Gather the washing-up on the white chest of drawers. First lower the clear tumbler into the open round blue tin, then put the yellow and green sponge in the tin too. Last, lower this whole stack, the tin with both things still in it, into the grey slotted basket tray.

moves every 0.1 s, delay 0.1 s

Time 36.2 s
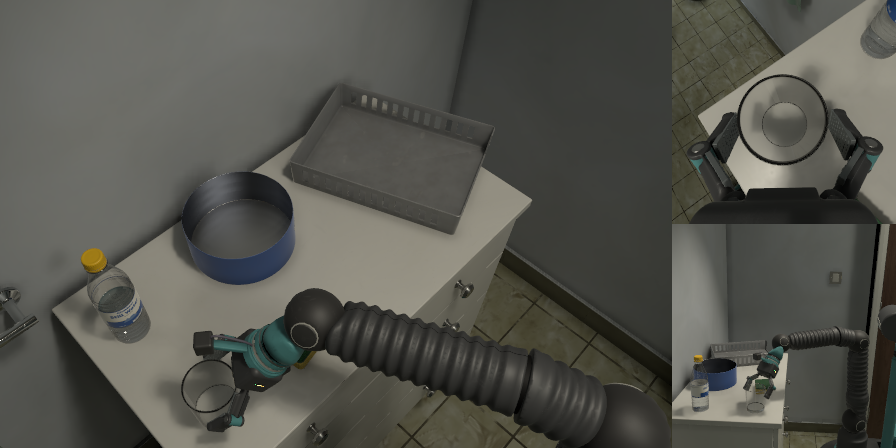C553 R459715332433573487481500598096e589678308

hold
hold
R500499500500500500463
hold
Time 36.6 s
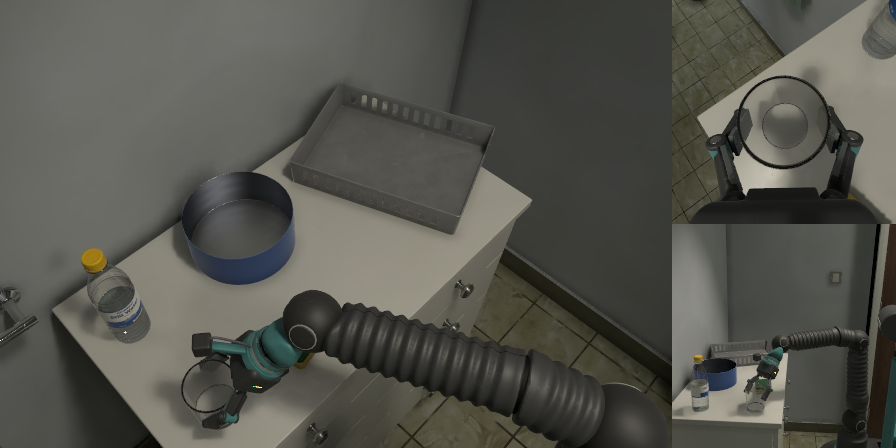C553 R459715332433573487481500598077e589678308

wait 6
R501499500
hold
hold
hold
R500493500
R500486501500501501500
R501475502
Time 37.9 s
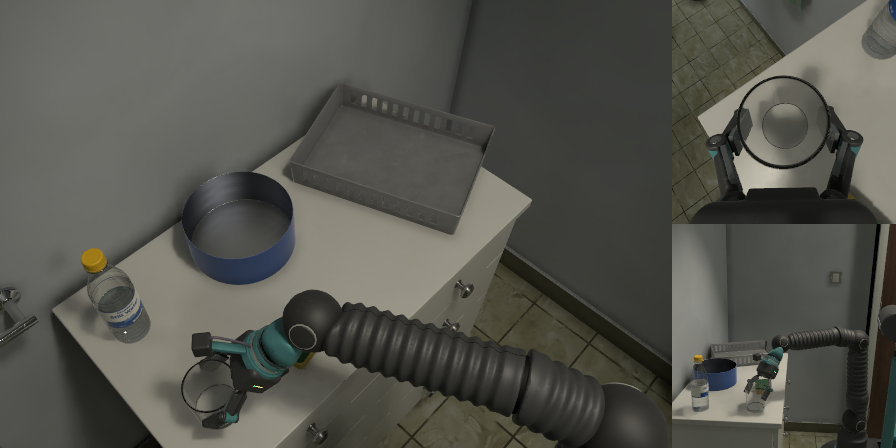C553 R459713332433573487481500598077e589678308

R500465506500503500500
R499462519500506500500
R498465533500508500500
R498473544500510500500
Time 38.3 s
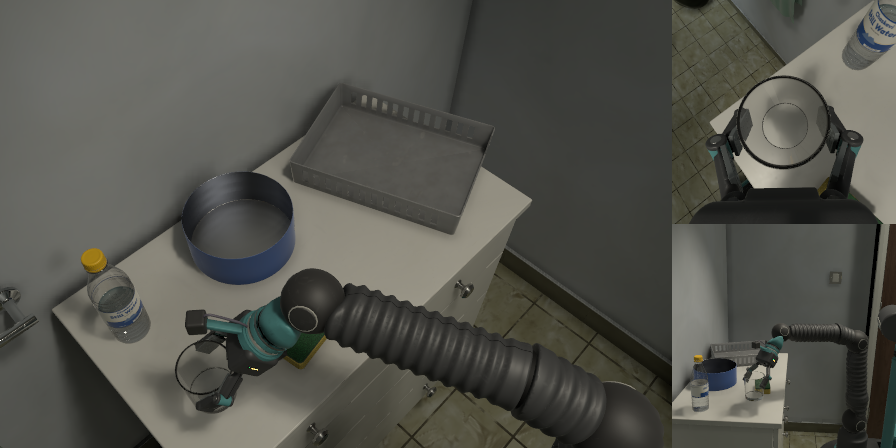C553 R459699338432573491487500599077e585678310

R497481549500511501500
R497487552500512501500
R498489553501512500500
R497490554501511500500
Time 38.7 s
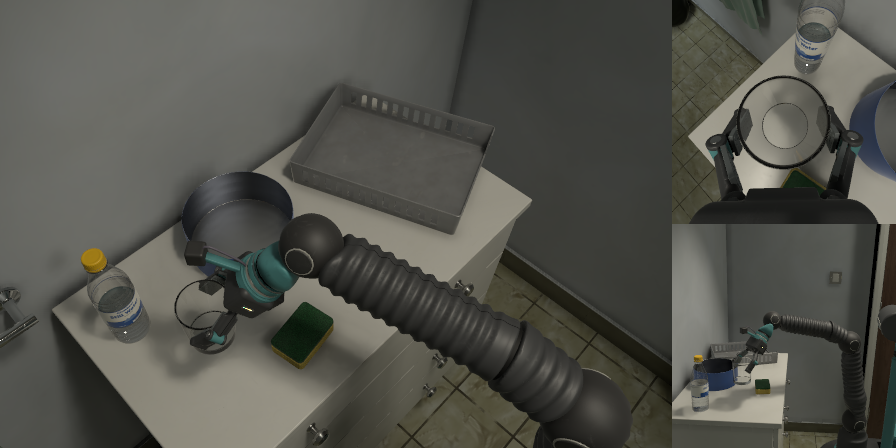C553 R458692359432573502503501600077e577680315

R497492554500511500500
R497494554500511500500
R497494553501511501500
R497495553501510501500
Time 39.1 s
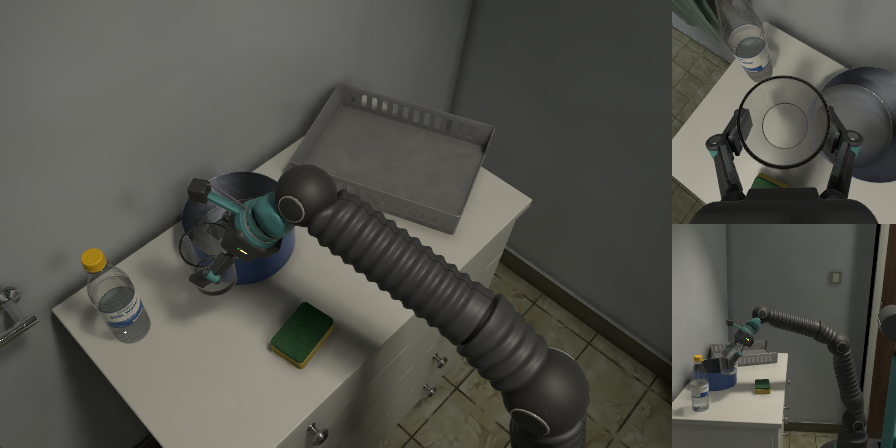C553 R456689382433573513519500598077e568683325

R498497553500510500500
R498499550500509500500
R497500546501508501500
R498499538501506501500
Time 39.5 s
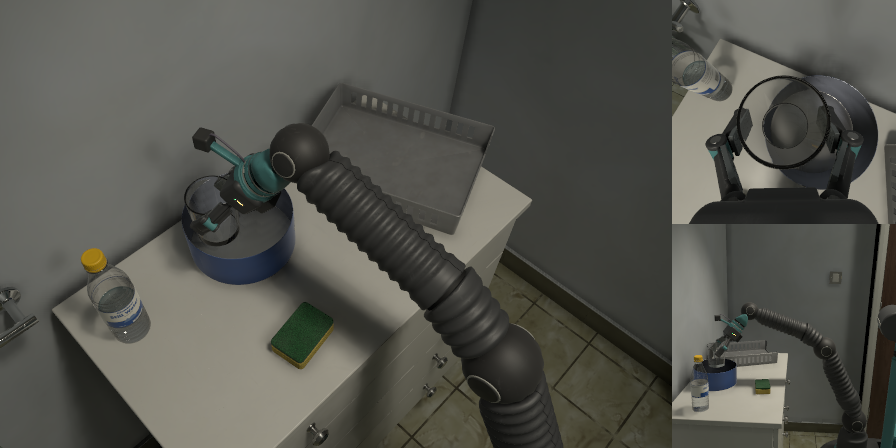C553 R455688403436573522532500595077e558690337

R499500530500505500500
R500499520500503500500
R499500512500502500500
R500499505
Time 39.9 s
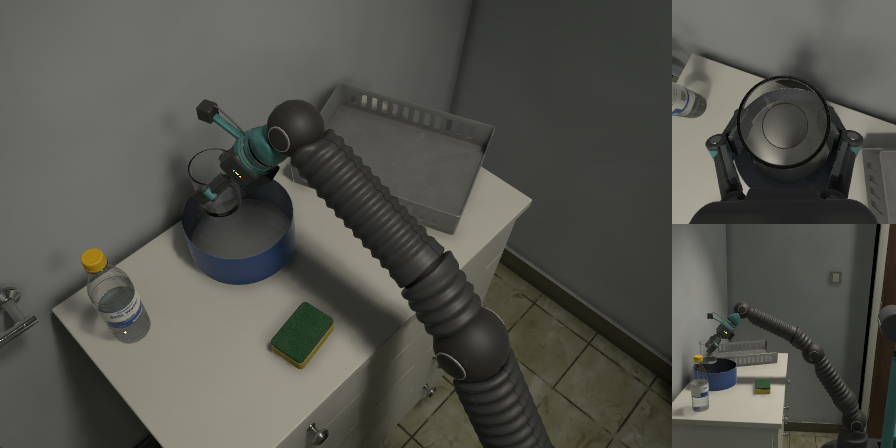C553 R454688415437573526538500593077e552696345

hold
hold
R498504501
R496512502
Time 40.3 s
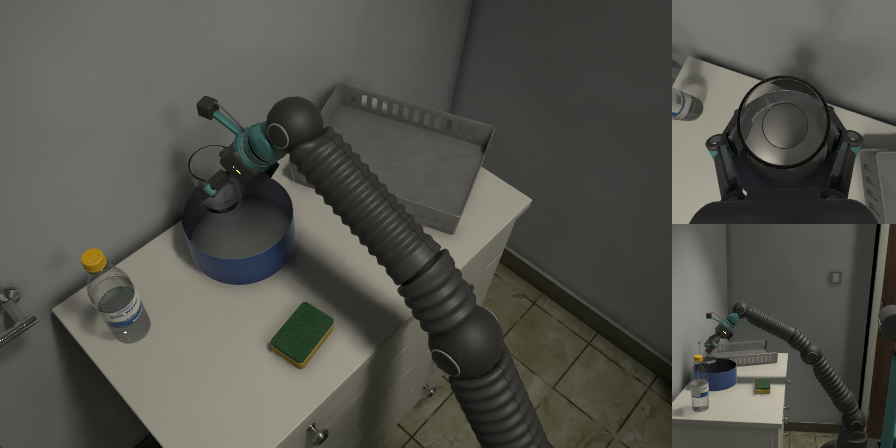C553 R454688416437573526539500592077e552696345

R493524503
R492533503
R491539503
R494536502
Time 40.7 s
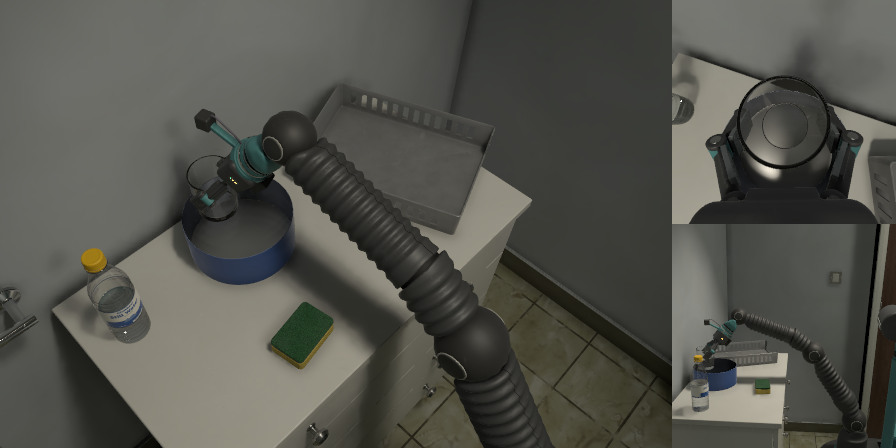C553 R451700417437573526538500592077e554693342

R496530502
R497522501
R498515500
R499510500
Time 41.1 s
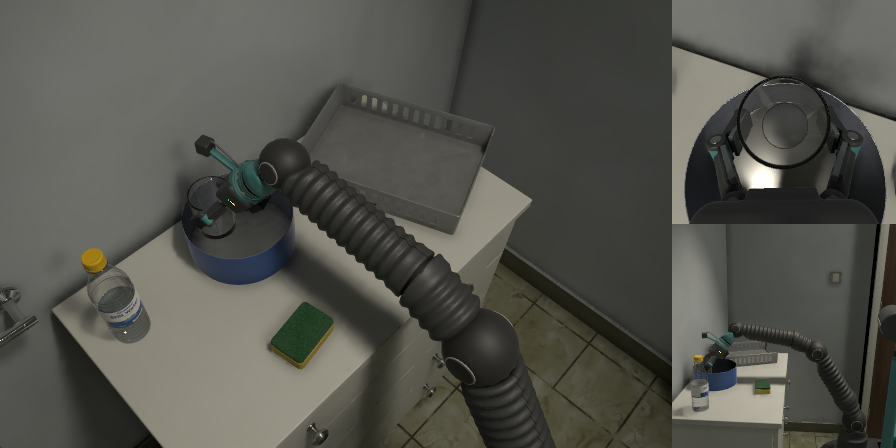C553 R449712418437573526538500592077e556692340

R500505500
hold
hold
R500500500500500500513
hold
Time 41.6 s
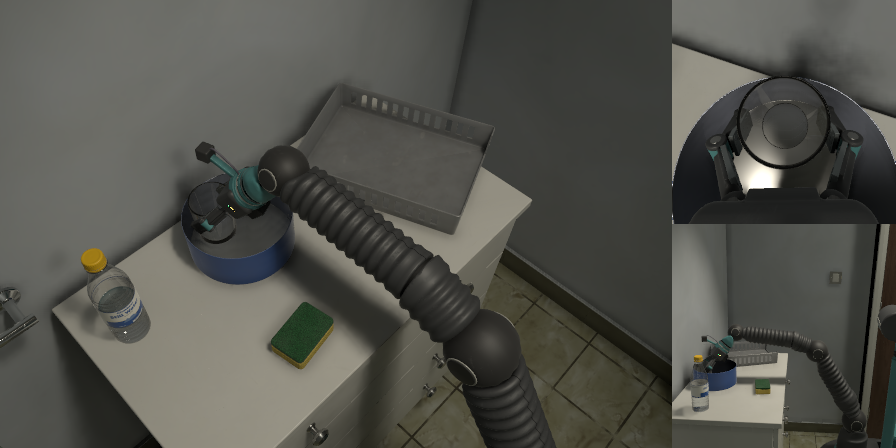C553 R449714418437573526538500592077e556692340

hold
hold
hold
hold
hold
